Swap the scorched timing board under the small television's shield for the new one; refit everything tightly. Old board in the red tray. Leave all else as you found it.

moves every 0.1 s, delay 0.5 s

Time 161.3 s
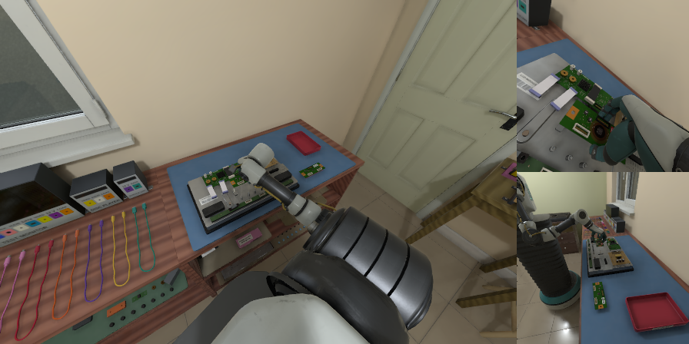C546 R487646382500600500450500586051t515513624i524579625m506579625r490543556l478542551e553620305 E454546

B491482509
B490480510
B489477512
B488474513
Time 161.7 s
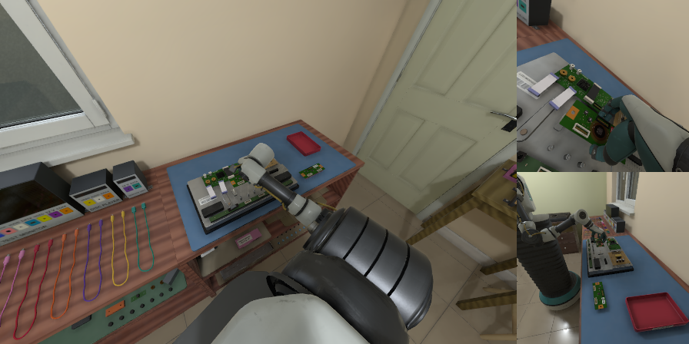C546 R488646382500600500450500586051t515513624i524579625m506579625r490543556l478542551e554620305 E454546

B487472515
B486469516
B485468517
B484465518
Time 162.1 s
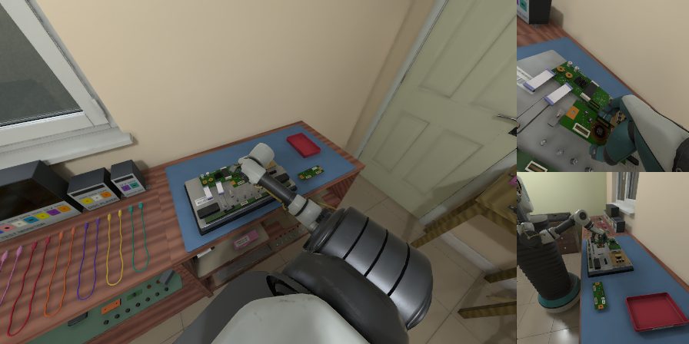C546 R488646382500600500450500586051t515513624i524579625m506579625r490543556l478542551e553620305 E454546

B483464519
B482462520
B481461520
B481459521
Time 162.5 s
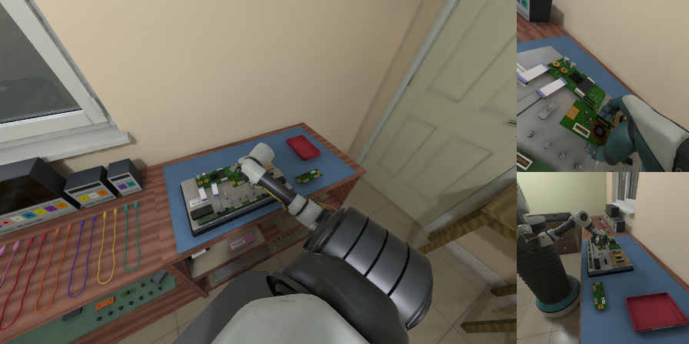C546 R488646382500600500450500586051t515513624i524579625m506579625r490543556l478542551e553620305 E454546

B481458522
B480457522
B480456522
B479456523
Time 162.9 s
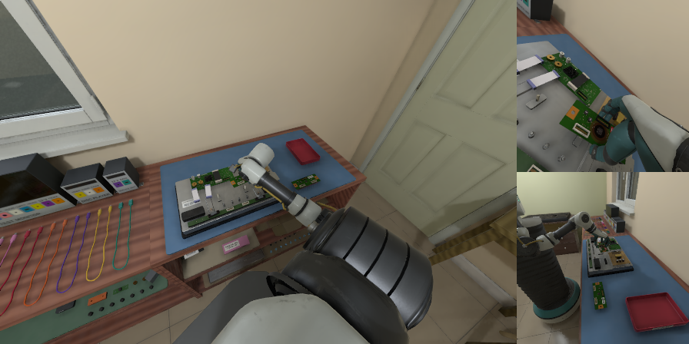C546 R488646382500600500450500586051t515513624i524579625m506579625r490543556l478542551e553620305 E454546

B479455524
B479455523
B479455523
B479455523
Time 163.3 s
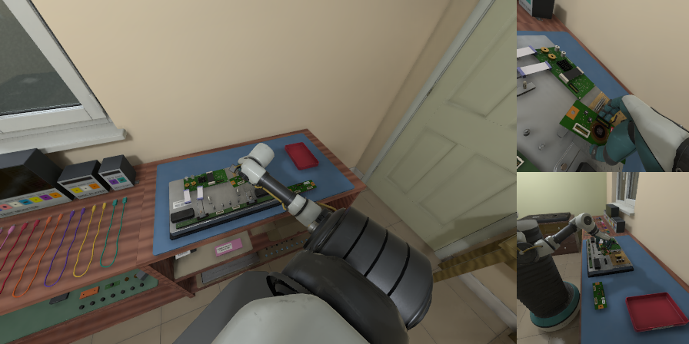C546 R487646382500600500450500586051t515513624i524579625m506579625r490543556l478542551e553620305 E454546

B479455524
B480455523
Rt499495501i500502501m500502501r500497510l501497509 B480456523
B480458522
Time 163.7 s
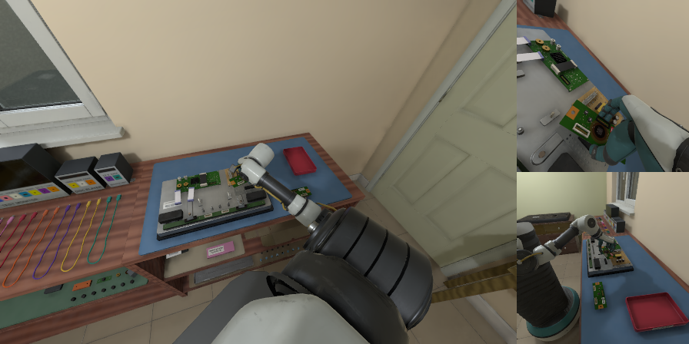C546 R487646382500600500450500586051t515513624i524579625m506579625r490543556l478542551e553620305 E454546

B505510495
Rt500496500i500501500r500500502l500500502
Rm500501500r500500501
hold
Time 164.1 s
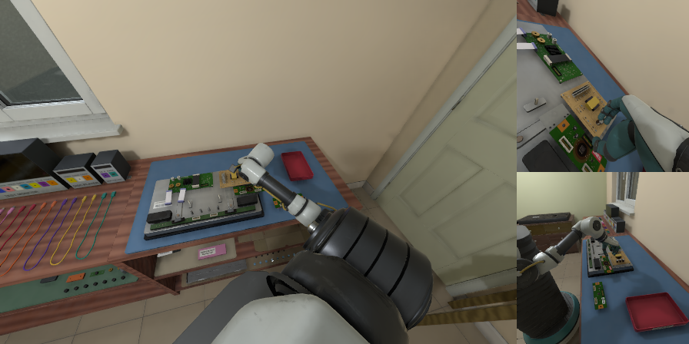C546 R487646382500600500450500586029t516528623i523572624m506571624r490543556l478542551e553620305 E454546

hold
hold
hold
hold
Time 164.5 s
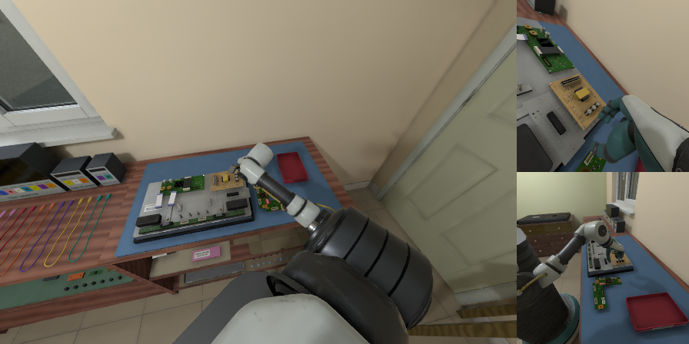C547 R480647379498600499450500586043t514518624i524576626m506576625r490540565l479539559e534621299 E454546

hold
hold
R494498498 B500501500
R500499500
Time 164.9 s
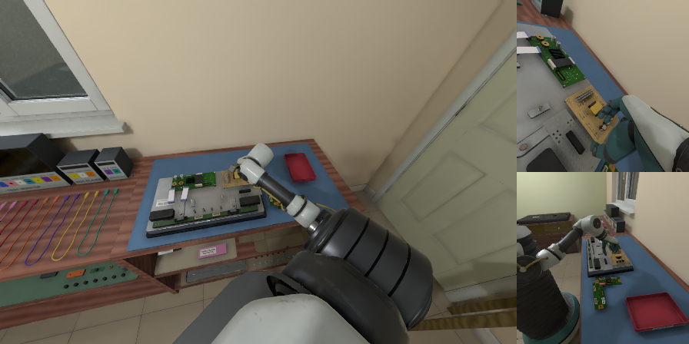C546 R489646383501600500450500587044t515517624i524576625m506576625r490540566l478539559e558620306 E454546

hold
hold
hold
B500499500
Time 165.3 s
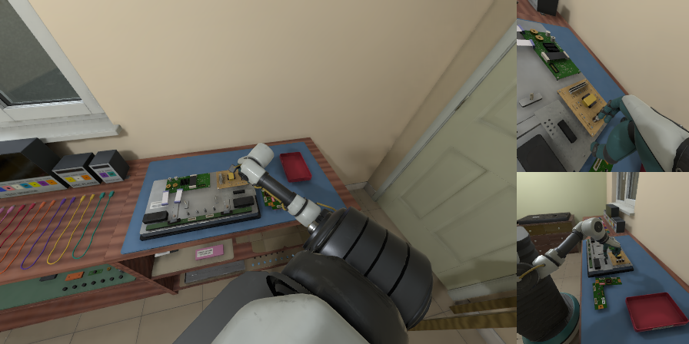C547 R487646382500600500450500586044t515517624i524576625m506576625r490540566l478539559e551620304 E454546

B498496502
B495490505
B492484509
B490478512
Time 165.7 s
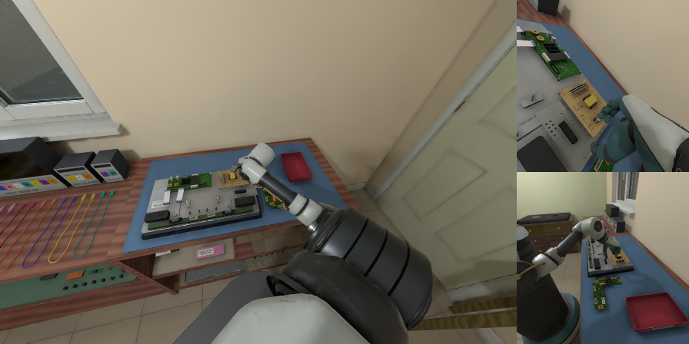C546 R488646383500600500450500586044t515517624i524576625m506576625r490540566l478539559e553620305 E454546

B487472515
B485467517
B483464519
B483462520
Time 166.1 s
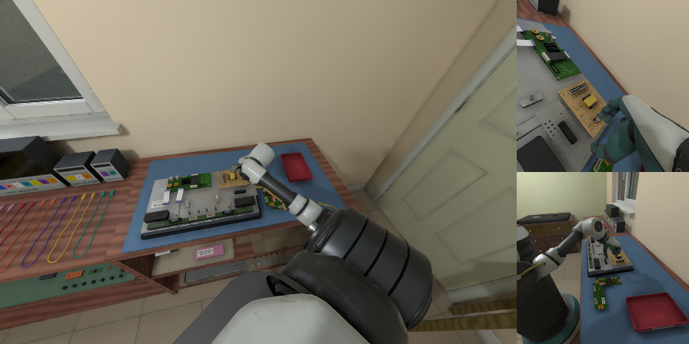C546 R488646382500600500450500586044t515517624i524576625m506576625r490540566l478539559e555620305 E454546

B482460521
B482459521
B481459522
B482462520
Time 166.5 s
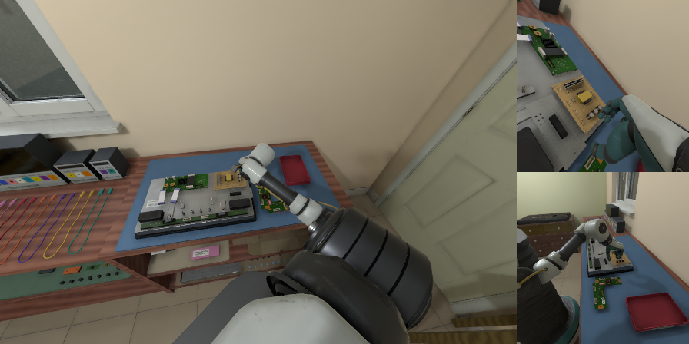C546 R488646383500600500450500586044t515517624i524576625m506576625r490540566l478539559e554619306 E454546

B483464519
B485468517
B487472515
B490478512
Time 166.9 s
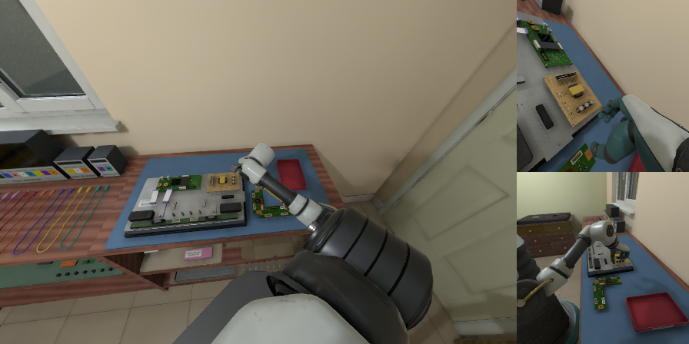C546 R488646382500600500450500586044t515517624i524576625m506576625r490540566l478539559e554620305 E454546

B493484509
B495490505
hold
hold
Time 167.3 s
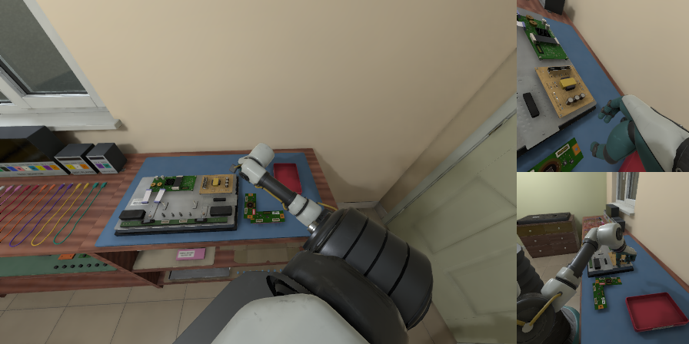C547 R487646382500600500450500586044t515517624i524576625m506576625r490540566l478539559e553620305 E454546

hold
hold
hold
hold
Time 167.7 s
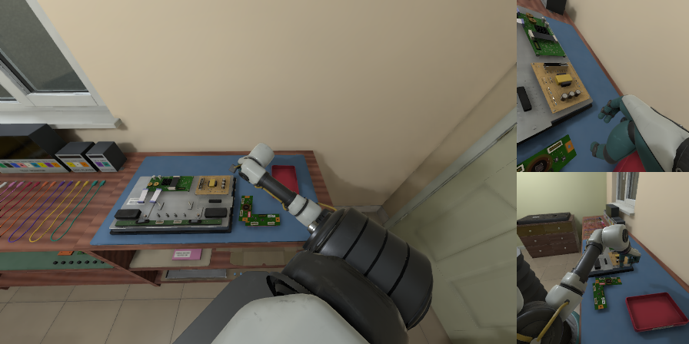C547 R487646382500600500450500586044t515517624i524576625m506576625r490540566l478539559e552620304 E454546

hold
hold
hold
R499501493499492501500t500493500i500507500m500507500
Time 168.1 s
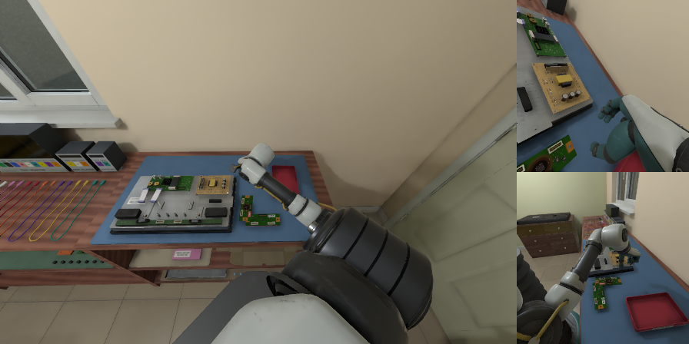C546 R488646382500600500450500586044t515517624i524576625m506576625r490540566l478539559e554620305 E454546

R500504487498485501500t500490500i500510500m500509500
R501506483498480501500m500508500
R501505482498480502500
R500505482498479502500i500501500
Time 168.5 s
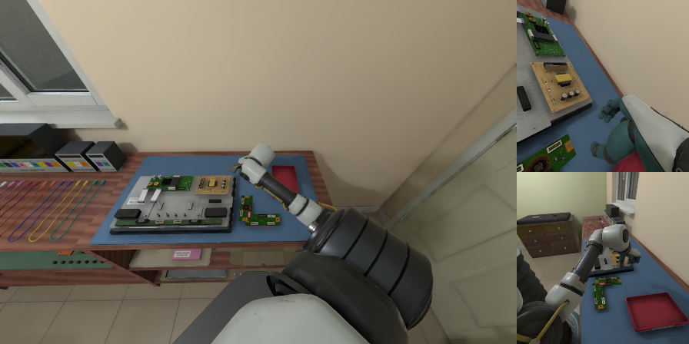C547 R488646382500600500450500586044t515517624i524576625m506576625r490540566l478539559e553620305 E454546

R500505482498479502500
R499506482498479502500
R500506482497480502500
R499506483497480502500
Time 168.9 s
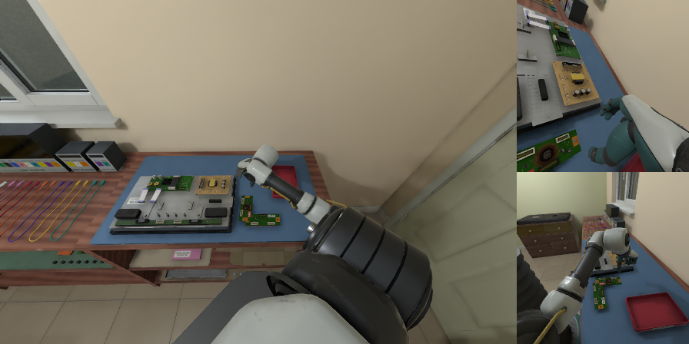C547 R488648378499600498434501575062t515508624i524585626m506585625r490540566l478539559e560616306 E454546

R500506483497479502500
R499506483498479502500
R500505483498479502500
R499507484497480501500
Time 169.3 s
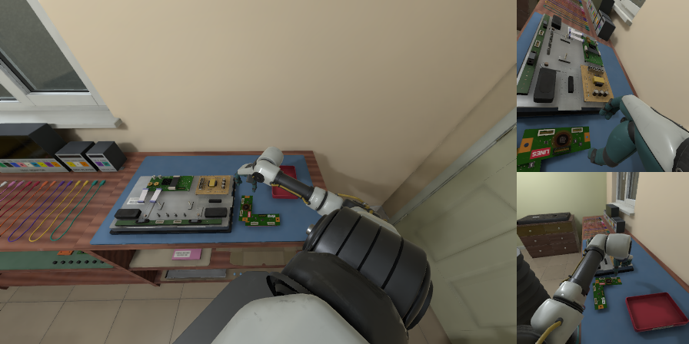C546 R488651371498600495416501554063t515507624i524586625m506585625r490540566l478539559e568610307 E454546

R500508486497481501500
R499513488498485501500
R499519490499490501500
R499524493
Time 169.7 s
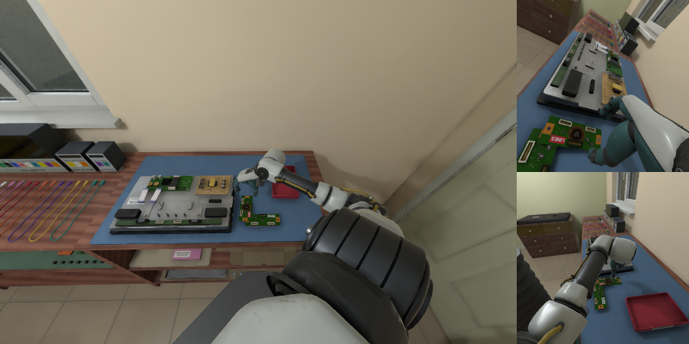C547 R488654364497600491404500529063t515507624i524586626m506585625r490540566l478539559e572606309 E454546

R499525497
R500517499
hold
hold
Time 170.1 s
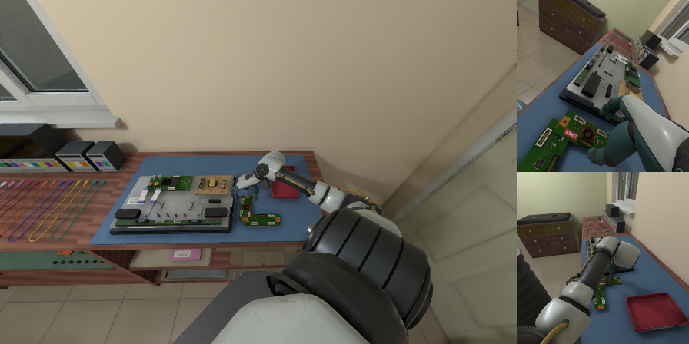C547 R488658359498599488400499506063t515507624i524586626m506585625r490540566l478539559e570607310 E454546

hold
R499505500
R498512500
R497514500
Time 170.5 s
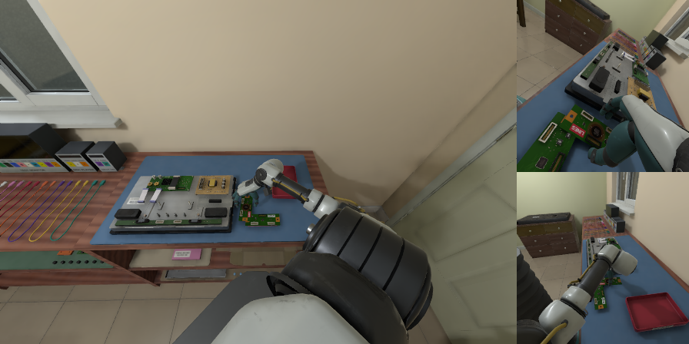C546 R488667358498599487400499504063t515507624i524586626m506585625r490540566l478539559e565613306 E454546

R498510499
hold
hold
R499499500
hold
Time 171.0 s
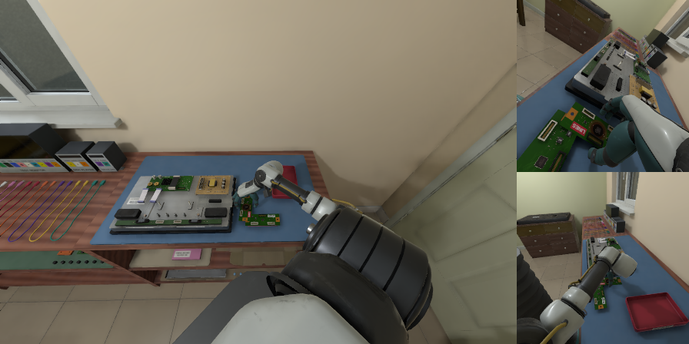C546 R488670358498599487400499504063t515507624i524586626m506585625r490540566l478539559e564614305 E454546

hold
Rt500506500i500495500m500495500
hold
Rt500506500m500495500
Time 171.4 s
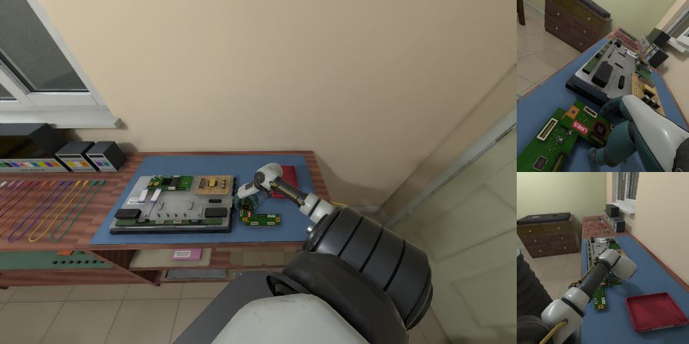C546 R488672358498599487400499504063t515507624i524586626m506585625r490540566l478539559e562616304 E454546

Rt500505500i500495500m500495500
Rt500499500i500495500m500499500
Rt500501500i500499500
Rt500506500i500499500m500498500r500500499l501500499
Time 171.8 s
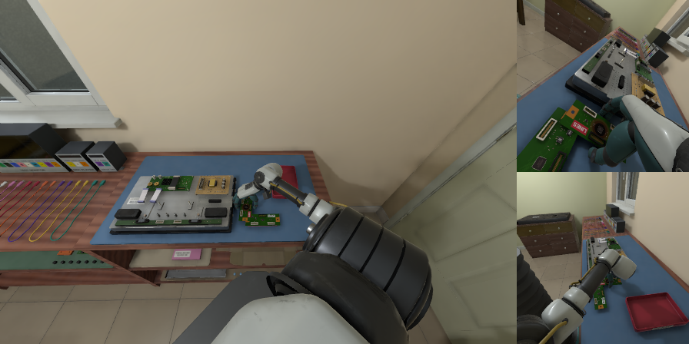C546 R488672358498599487400499504059t515510624i524583626m506583625r490540566l478539559e562616304 E454546

Rt501509500r500500497l501500497
Ri500498499m500496499
Ri500497500r500500497
Ri500496500m500495499r500500497l500500498
Rl500500498
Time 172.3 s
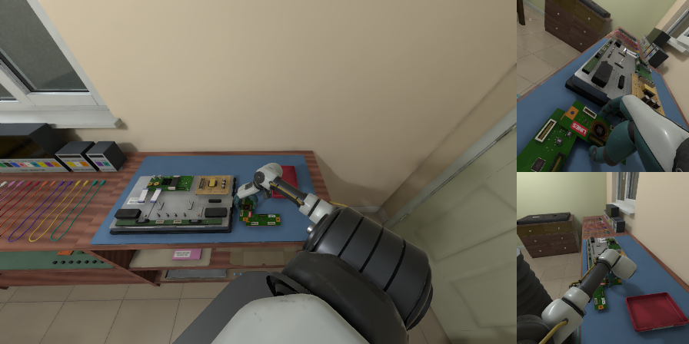C546 R488672358498599487400499504054t515511624i524580626m506580625r490540566l478539559e562616304 E454546

Rt500507499r500500497l500500498
hold
R500497499m500496499r500501498l500501499
R500493499
R500489499503500499500
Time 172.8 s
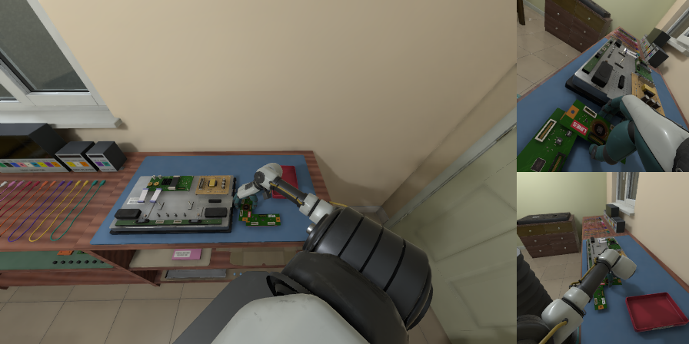C546 R488672358498599487400499504052t515513625i524580626m506580625r490540562l479539556e562616304 E454546

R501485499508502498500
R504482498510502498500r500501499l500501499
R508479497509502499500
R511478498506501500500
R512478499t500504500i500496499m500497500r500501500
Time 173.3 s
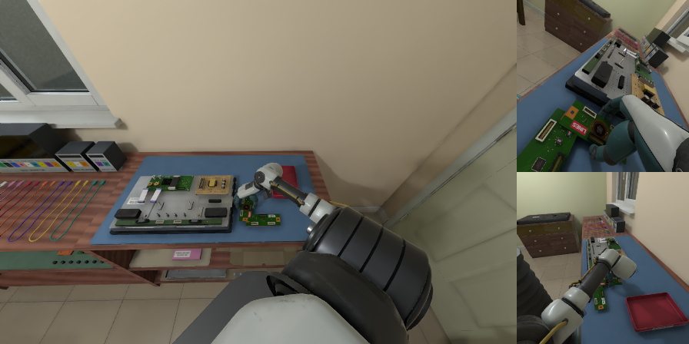C547 R488671358498599487400499504052t515513624i524580626m506580625r490540559l478540554e562616304 E454546

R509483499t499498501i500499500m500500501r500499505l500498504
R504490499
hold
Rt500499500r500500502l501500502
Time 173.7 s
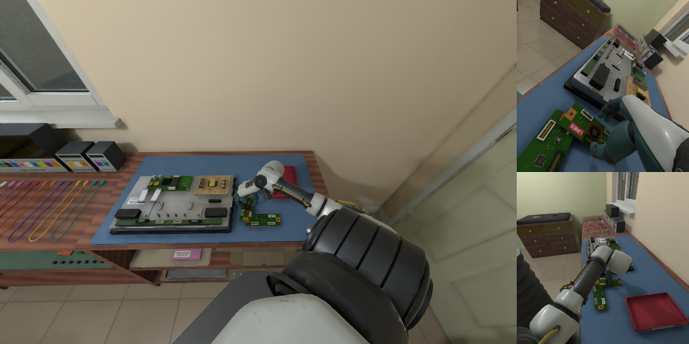C546 R489665359500600498400500506044t515518624i524578626m506577625r490541558l478541553e569612304 E454546

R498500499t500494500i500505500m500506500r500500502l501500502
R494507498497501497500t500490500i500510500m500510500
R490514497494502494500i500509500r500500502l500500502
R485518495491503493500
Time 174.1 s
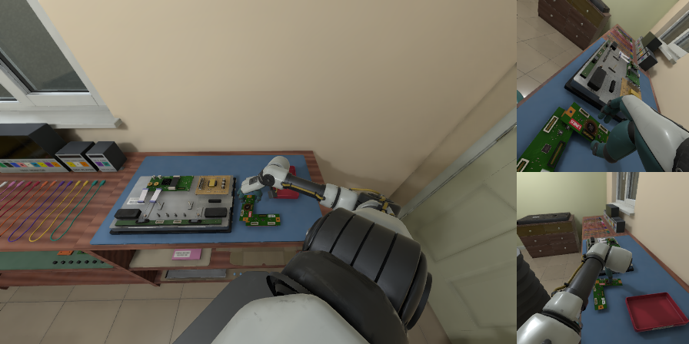C546 R493659358500600501400500507042t515519624i524576625m506576625r490541562l478540556e578601308 E454546

R485518495492502493500
R490511496495501495500
R496504498
hold
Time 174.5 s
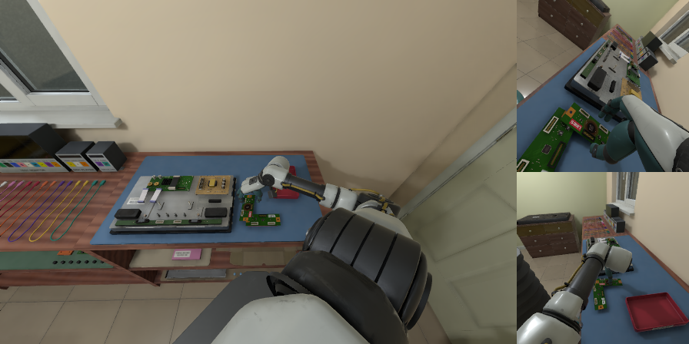C546 R493660358501600499400501507053t515513625i524581626m506581625r490540564l479539558e576604307 E454546

hold
hold
R500505499
R501510498
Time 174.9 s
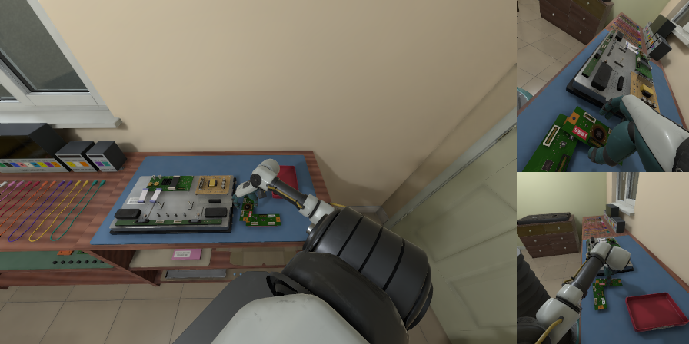C547 R488667356509599489401510509063t515508625i524586626m506586625r490540566l479539559e562617303 E454546

R501512497
R501509498
hold
hold
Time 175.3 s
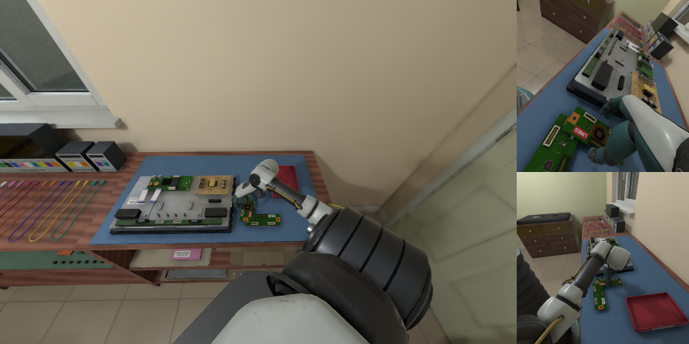C546 R488667356510599489401511509063t515508625i524586626m506586625r490540566l479539559e561617303 E454546

hold
Rt500505500i500490500m500495500
hold
Ri500496500
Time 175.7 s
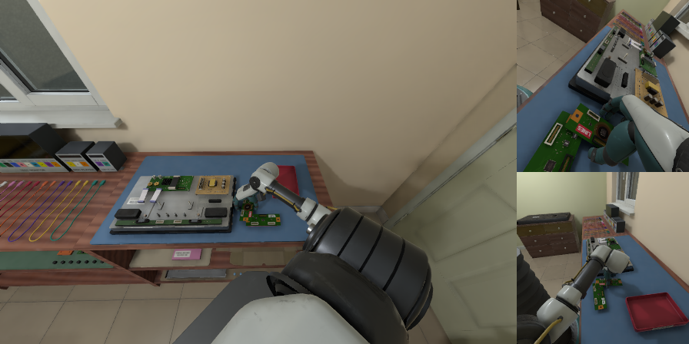C546 R489671356510599489401511509063t515508625i524586626m506586625r490540566l479539559e560619301 E454546

Rt500499500m500495500
Rm500495500
Ri500499500m500495500
Rt501505500i500497500m500500499
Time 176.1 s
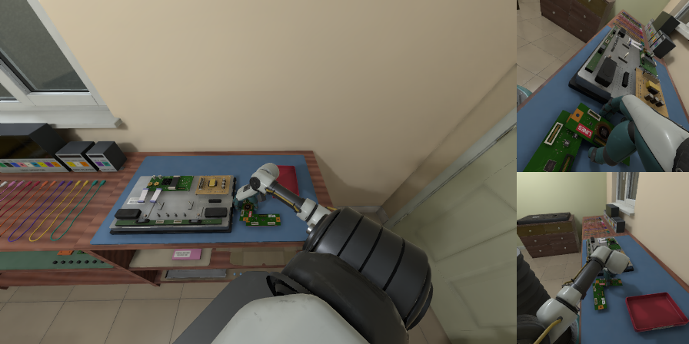C546 R489671356509599489401510509058t515510625i524581626m506584625r490540566l479539559e560619301 E454546

Rt501511499i499495499m500499499r500500497l500500498
Rt501513499i499495499l501500497
Ri499494499m500496500
Rt500510499m500495499r500500497l501501497
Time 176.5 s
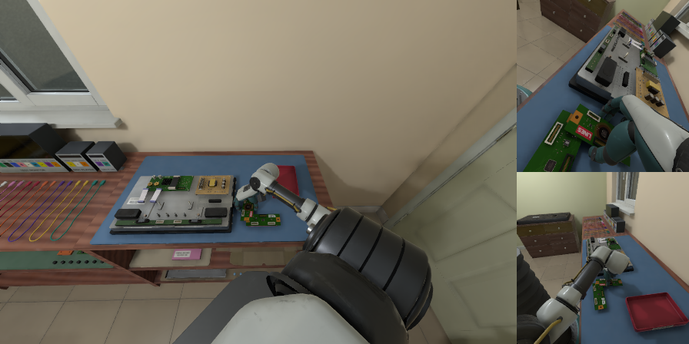C546 R489671356510599489401511509055t515509625i524580626m506579625r490540566l479539559e560619301 E454546

hold
Rm500495499r500500497l500500498
Rr500500497l500500498
hold
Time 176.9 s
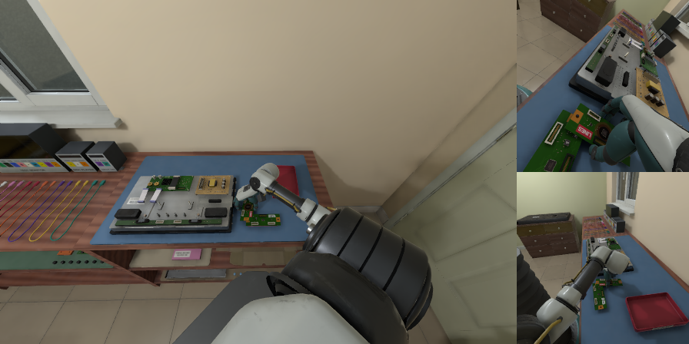C546 R489671356510599489401511509052t515512624i523579625m506580625r490540563l479539557e560619301 E454546

Rr499501497l500501498
hold
hold
R499497499r500501499l500501499
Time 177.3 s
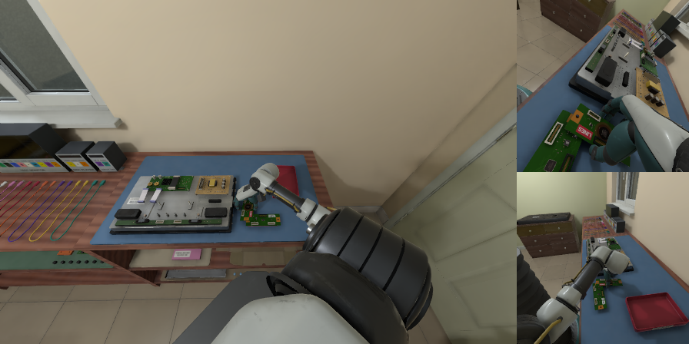C546 R489671356510599489401511509052t515512624i523579625m506579625r491540560l479540555e560619301 E454546

R499494499
R499492499
R500490499r500501499l500500499
R500489499
R499488499
hold
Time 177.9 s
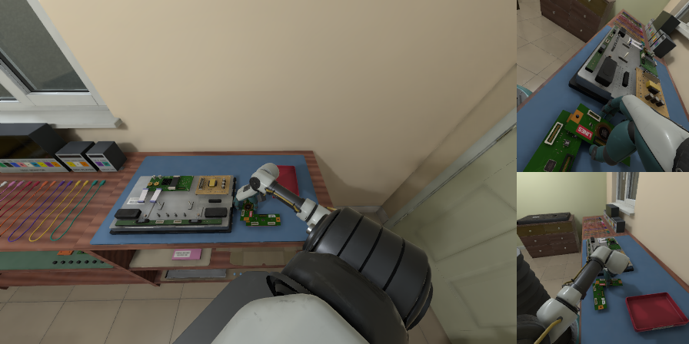C546 R489671356510599489401511509052t515512624i523579625m506579625r490541557l478541552e560619301 E454546

R499495499
hold
hold
hold
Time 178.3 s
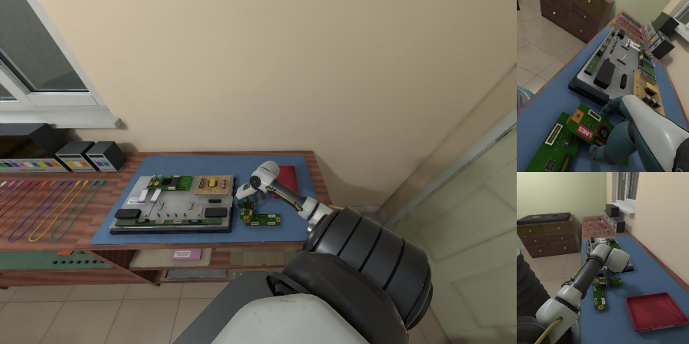C546 R489668356510599489401511509052t515512624i523579625m506579625r490542556l478542551e562617302 E454546

R506495503503500502500
R512490507507500504500
R518487510509500505500
R518487510510500505500
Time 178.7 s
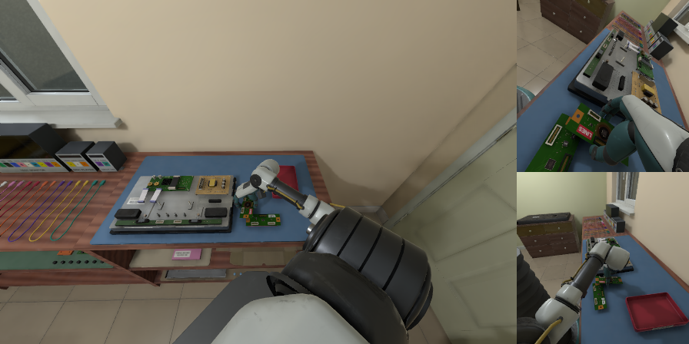C546 R489666356510599489401511509052t515512624i523579625m506579625r490543556l478542551e563617303 E454546

R518488511509500504500
R519490513507500504500
R523493519504500503500
R529496526
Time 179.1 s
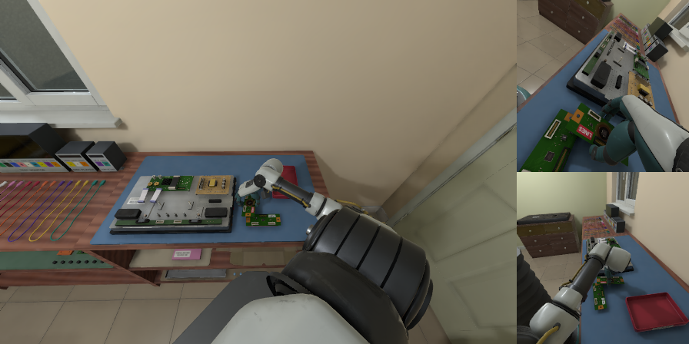C546 R492664358506600495401507510052t515512624i523579625m506579625r490543556l478542551e568613304 E454546

R532497530
R532498531
R533498530
R532497530
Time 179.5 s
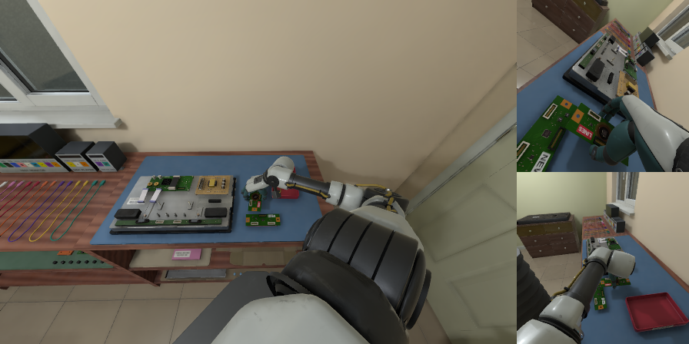C546 R499661363501600505400500510052t515512624i523579625m506579625r490543556l478542551e581597309 E454546

R533497529
R533498530500500499500
R533498530
R532498529
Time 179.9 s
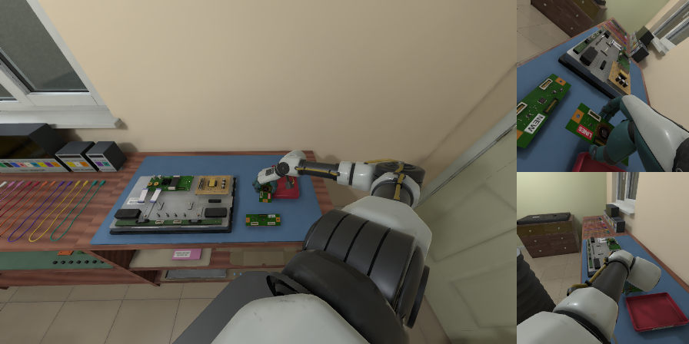C547 R511660374500600506400499510052t515512624i523579625m506579625r490543556l478542551e585581316 E454546

R528498525
R522498519
R512498510
R505498503
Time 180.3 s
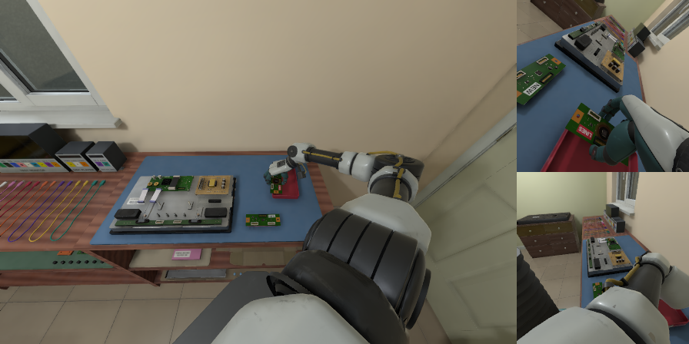C547 R525660386500600506400500510052t515512624i523579625m506579625r490543556l478542551e583578319 E454546

Rt499510499i501494500m499495500
hold
hold
hold
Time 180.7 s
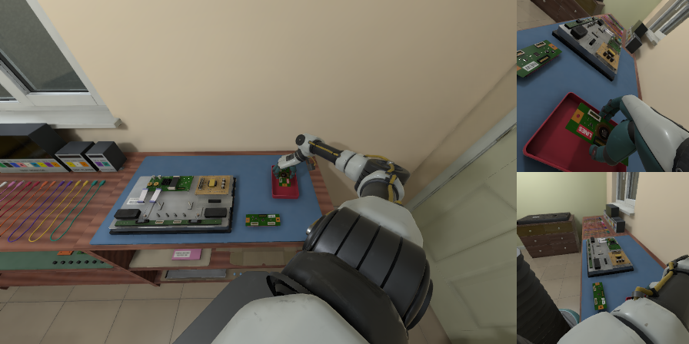C547 R535660395500600506400500510052t515512624i523579625m506579625r490543556l478542551e579584320 E454546

R498506496
R497515493
R497523493t502511499i499495499
R498523496
